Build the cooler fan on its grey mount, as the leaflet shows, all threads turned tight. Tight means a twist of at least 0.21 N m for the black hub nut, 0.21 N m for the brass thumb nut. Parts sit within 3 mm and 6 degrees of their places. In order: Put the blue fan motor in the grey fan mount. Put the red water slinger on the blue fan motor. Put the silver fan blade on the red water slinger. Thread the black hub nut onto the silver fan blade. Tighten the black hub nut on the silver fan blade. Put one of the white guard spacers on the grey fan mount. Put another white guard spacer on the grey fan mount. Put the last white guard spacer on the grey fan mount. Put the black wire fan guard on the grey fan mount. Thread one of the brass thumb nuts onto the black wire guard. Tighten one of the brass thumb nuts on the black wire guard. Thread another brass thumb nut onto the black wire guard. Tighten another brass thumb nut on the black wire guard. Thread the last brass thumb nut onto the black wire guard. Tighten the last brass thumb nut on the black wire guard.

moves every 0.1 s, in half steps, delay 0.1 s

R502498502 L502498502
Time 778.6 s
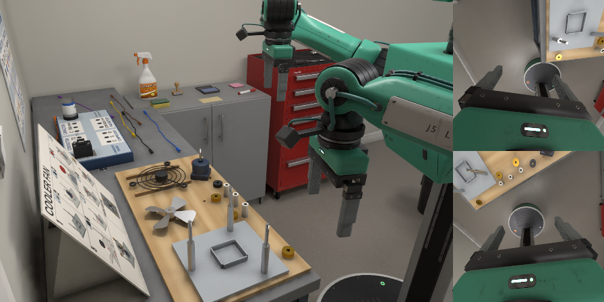C527 R535574480500600500482500598110e547534572 L546594374501600500483500598110e619552317

B503496505
B509486518
B518473535
B526463550
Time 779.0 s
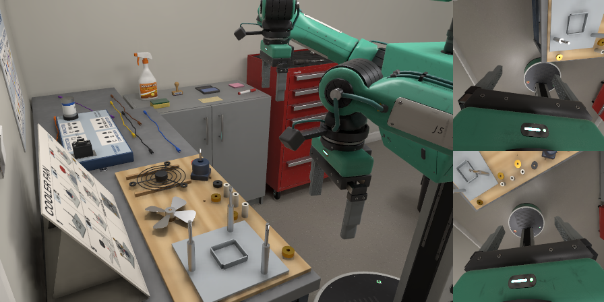C527 R529574478500600500475500597110e538534571 L547594372500600500476500597110e622552320

B532456559
B533454562
B531456559
B526463550
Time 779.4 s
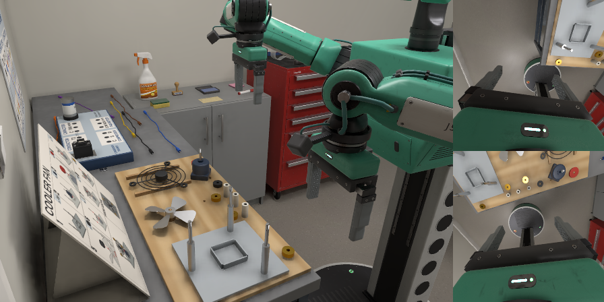C527 R513575472501600500460500592110e506534564 L548594370501600500461500592110e632552331

B518474536
B509488518
hold
hold
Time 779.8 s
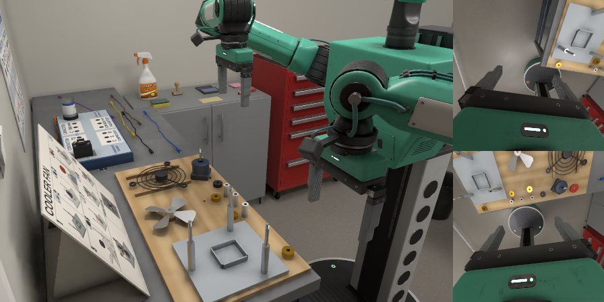C527 R509574468501600500454500589110e494533559 L550594369501600500455500589110e636552335

hold
hold
hold
hold
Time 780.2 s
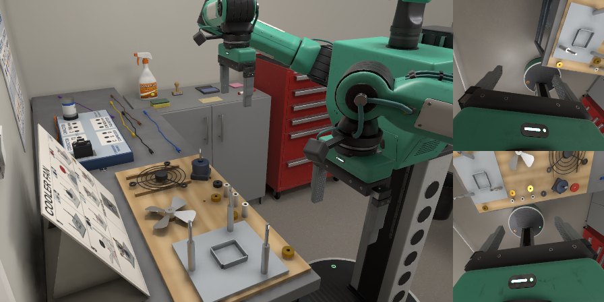C527 R509574468501600500454500589110e494534559 L549594369501600500455500589110e636552335

hold
hold
R495512511500506500500 L508498501
R484530524500512500492 L513498501
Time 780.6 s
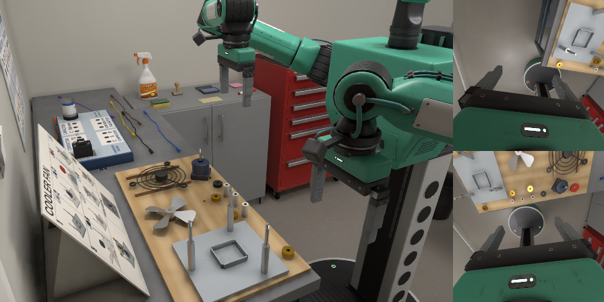C527 R508576469501600500457500590109e494534560 L550594368501600500455500589110e636552335

R473552539500518500500 L521496502
R466564551500524500494 L528494505
R461576560500530500500 L537494504
R458580561499532502494e506542565 L545496501
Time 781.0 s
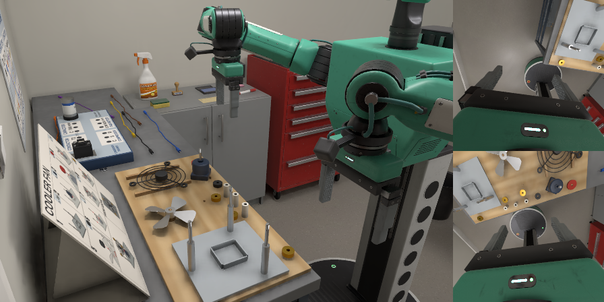C527 R500591479501600500474500597090e494542571 L557593369500600500455500589110e641553335

R458582561499532502500e509542562 L549496501
R456580560499530502494e512542557 L552494500
R456582560500530500500e512544555 L550494499
R456582560500532500494 L546494499
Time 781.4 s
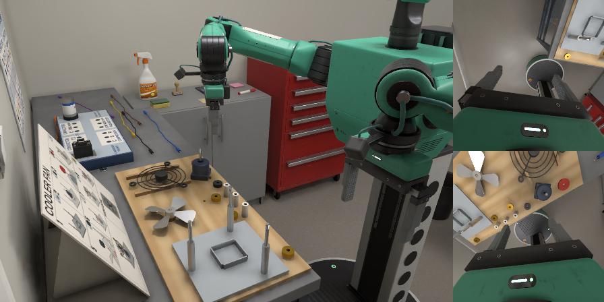C527 R490608491500600500497500600078e496551584 L567592368500600500455500589110e651555335

R459578559500530500500 L538496502
R463570554499528502500 L530498501
R473552541499520502500 L522498500
R482536527502514501500 L517498500
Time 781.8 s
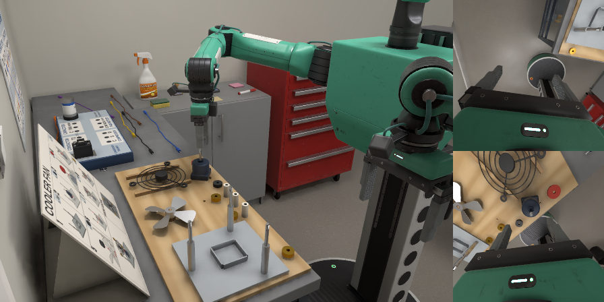C527 R483622501500600500515500599078e499559593 L572592368500600500455500589110e657556335

R490516513
R498504504499502502497
R502498501499500502497 L502498501
hold
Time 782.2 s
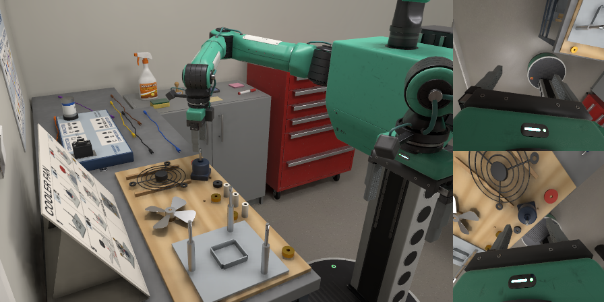C527 R482623502500600500517500599075e500560594 L573592368501600500455500589110e658557335

hold
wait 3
R504496502 L503496503
hold
hold
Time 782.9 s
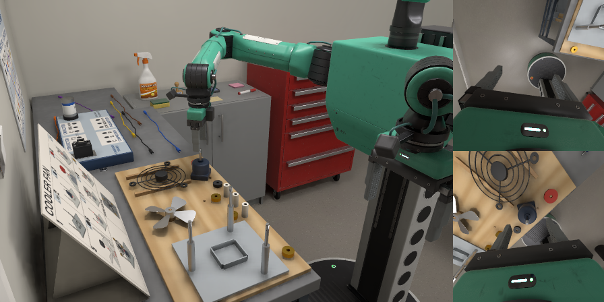C527 R483623502500600500517500599075e500560594 L573592368501600500455500589110e658557335

hold
R503514497
R505532493498498499500
R502552494e493514491
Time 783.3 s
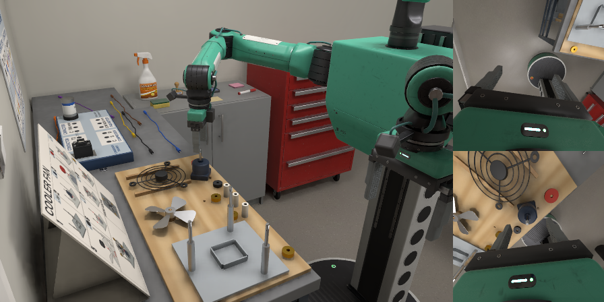C527 R483628501500600499516501599075e499561593 L573592368501600500455500589110e658557335

R500564500e493516486
R501564503
R504554502500500500500
R502540501
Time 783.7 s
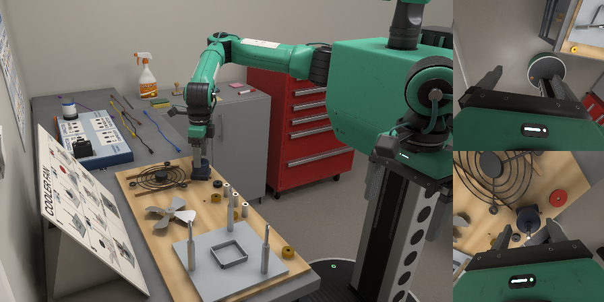C527 R483639501500600500516500599075e498565592 L573592368501600500455500589110e658557335

R502532501
R502518501
hold
hold
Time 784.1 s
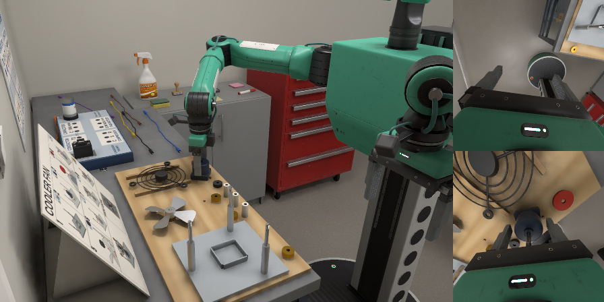C527 R483644501500600500516500599075e498567591 L573592368501600500455500589110e658557335

R501498503500500500460
R501498503500500500460
R502498501500500500460
R502498501500500500460
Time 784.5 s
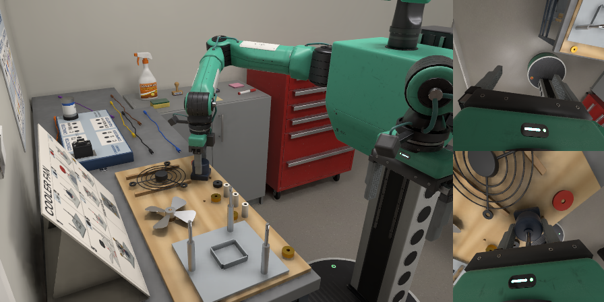C527 R483644501500600500516500599055e498567591 L573592368501600500455500589110e658557335

R502498501500500500490
R502498501500500500490
R502498501500500500490
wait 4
R502480501
R503458497
R506430481500496500500
R510412461500492500500
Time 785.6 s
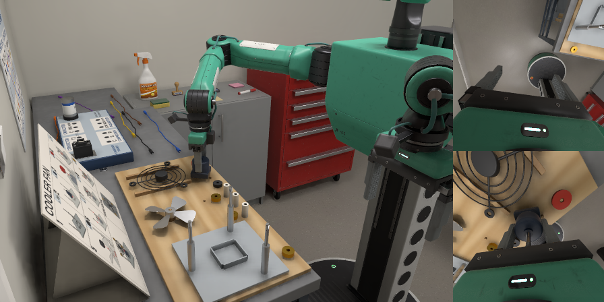C527 R483639500500600500516500599055e498564591 L573592368501600500455500589110e658557335

R516416433499488502500e476460443
R521432411500486500500
R523442401500484500500
R524444400500482500500
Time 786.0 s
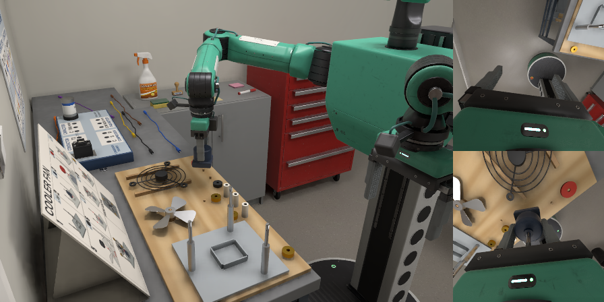C527 R487624485501600500506500600055e492557576 L573591368501600500455500589110e658557335

R526444400499482502500
R526444400500484500500e482472400
R525442402498484499500e490468399
R523444401498484499500e496468399
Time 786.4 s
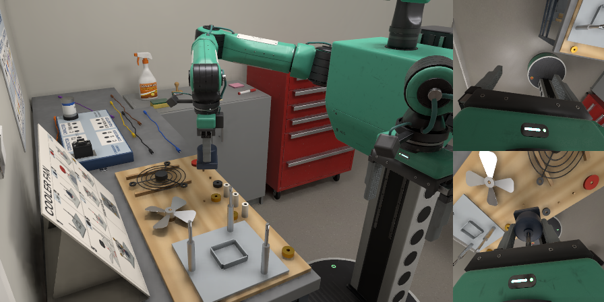C527 R492613464501600501494499600055e488551555 L573592368501600500455500589110e658557335

R524450400499482502500
R526458398499482502500
R525468396500484500500
R526480394498484499500
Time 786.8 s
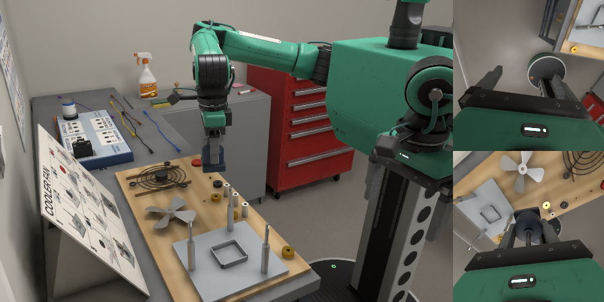C527 R497604439501600501480499598055e490547533 L573592368501600500455500589110e658557335

R527492392498482499500
R525506396499482502500
R523534408499480502500
R518562423500480500500e524536415
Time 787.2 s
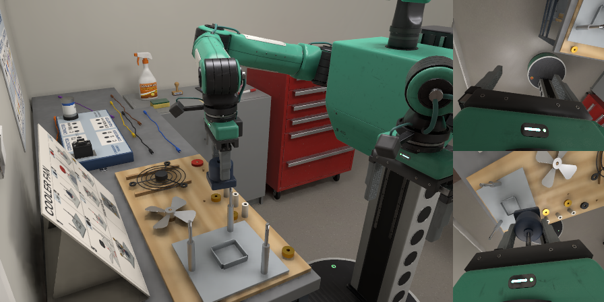C527 R503606417501600501467499594055e494550510 L573592368501600500455500589110e658557335

R513588447498482499500e516548440
R507598466498484499500
R504592484500488500500
R502574494499492502500
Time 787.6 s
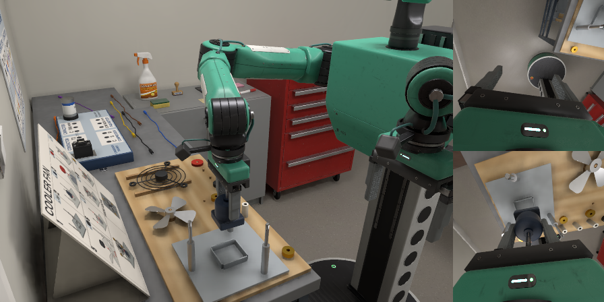C527 R505623408501600501457500590055e497560500 L573592368501600500455500589110e658557335

R502550501 L503498503
R501526503
R500514504
R500508504
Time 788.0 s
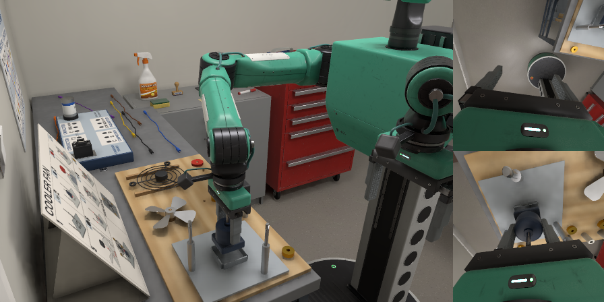C527 R505634407500600501455500589055e497565499 L573592368501600500455500589110e658557335

R498502504
hold
R501494503
hold
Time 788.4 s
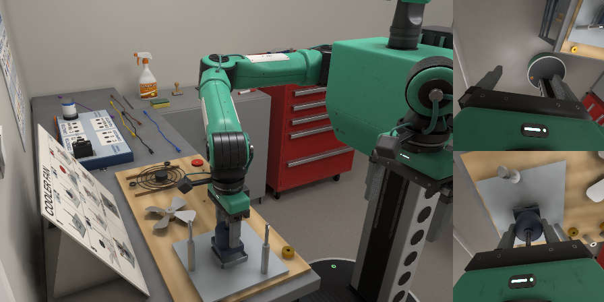C527 R505635407501600501455500589055e497565500 L573592368501600500455500589110e658557335

hold
hold
hold
R502494505
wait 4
R504498500
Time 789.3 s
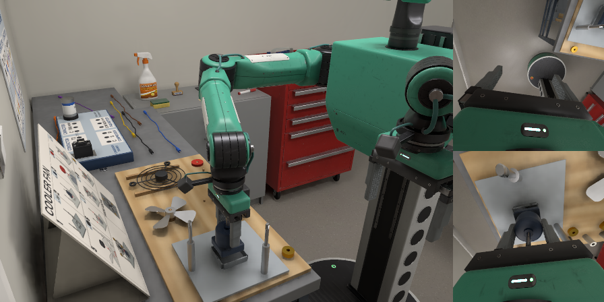C527 R505635407501600501455500589055e497565500 L573592368501600500455500589110e658557335

R506502500499498497500
R504502502
R501502503500500500500
R501504503
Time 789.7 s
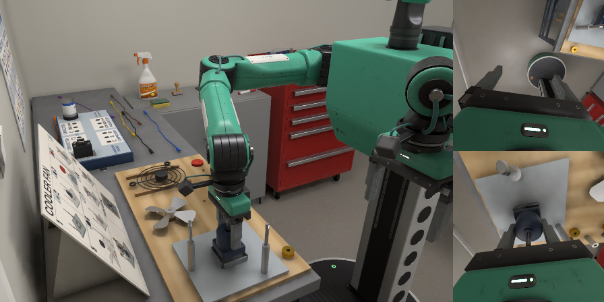C527 R506637407501600500454500589055e497566499 L573592368501600500455500589110e658557335

R503504503
R501504503
R501504503
R501506503
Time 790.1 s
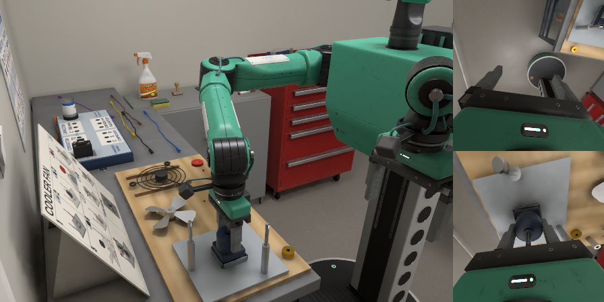C527 R506639407501600501454500589055e497568499 L573592368501600500455500589110e658557335

R503504503
R503504503
R501504503
R500504504
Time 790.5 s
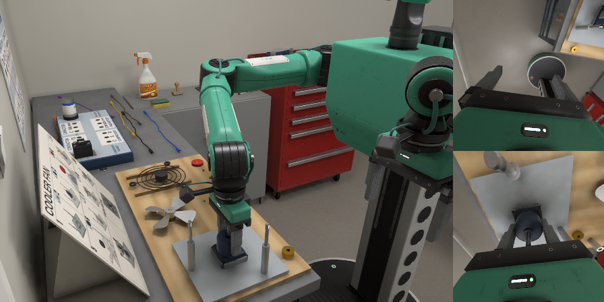C527 R506641407501600501454500589055e497569499 L573592368501600500455500589110e658557335

R500502504
hold
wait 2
R501494503500500500500
hold
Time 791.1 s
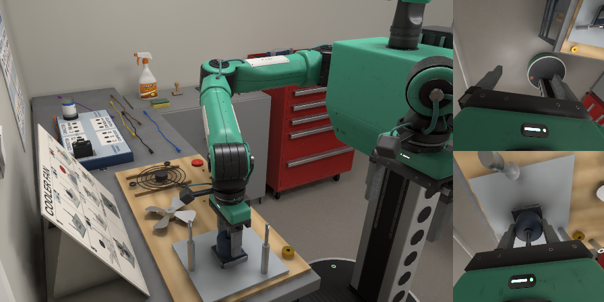C527 R506642407501600500454500589055e497569499 L573592368501600500455500589110e658557335

hold
hold
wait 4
R501498503500500500515
hold
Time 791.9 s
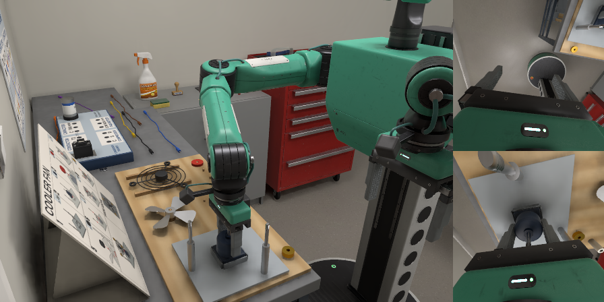C527 R506641407501600500454500589068e497569499 L573592368501600500455500589110e658557335

hold
hold
R501494503
R501478503
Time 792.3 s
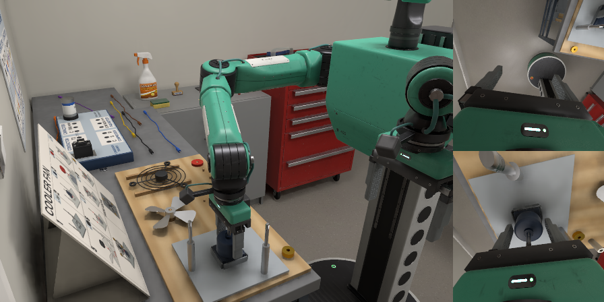C527 R506641407501600500454500589070e497569499 L573592368501600500455500589110e658557335

R501458503
R500432504
R500410504
R498398510500504500500
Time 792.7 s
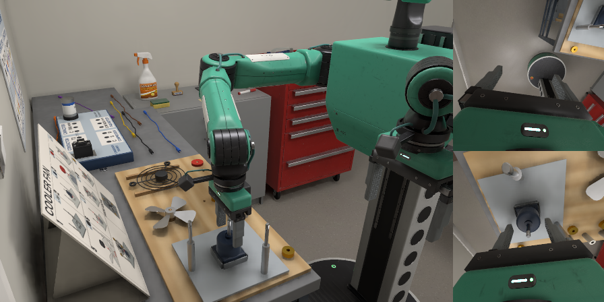C527 R506628407501600500454500589070e497562500 L573592368501600500455500589110e658557335

R497400523500508500500
R491418548500520500500
R485444574500528500497
R479470593500530500500
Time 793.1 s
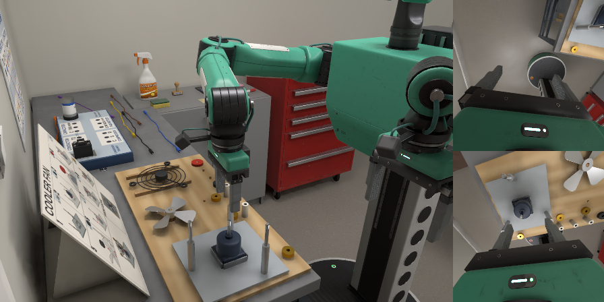C527 R504612416501600500466500594070e494553510 L573592368501600500455500589110e658557335

R477488605500526500500
R477498609501526498500e478490597
R477502609501528498500
R479508606502528501500
